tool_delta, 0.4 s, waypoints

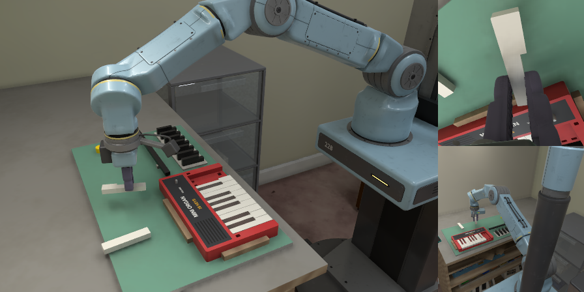R -180 443 628, 0 100 0, -15 0 99, 12. Base. Camera 514, 0 49 87, 100 0 0

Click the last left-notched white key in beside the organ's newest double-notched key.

R457514490500499589488 B500500500
